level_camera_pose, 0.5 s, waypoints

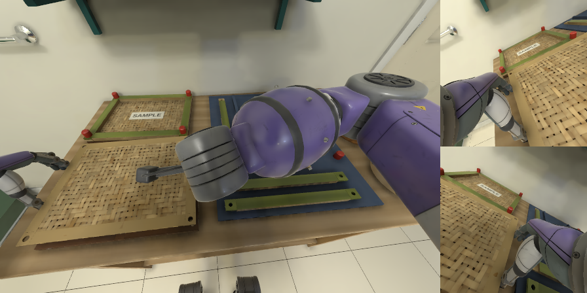R -54 335 199, -13 99 -1, -4 0 100, 92, tips 15 -6 124, 24 100 125, 6 101 125, -10 41 66. L -407 334 162, 14 99 2, 16 0 -99, 92, tips 15 7 124, 21 -100 125, 4 -100 125, -12 -101 122. Base. Head -5 50. Camera 384, 0 77 64, 100 0 0
R486584300487599499496500600092t500500500i500500500m500500500r500500500 L398584290514599502516500401092t500500500i500500500m500500500r500500500 B500500500 E500500

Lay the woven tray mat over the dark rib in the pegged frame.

R486586299487599499495500600090t506500500i504500500 L399586291514599502515500401092t506501500i504501500m500499500 B499500500
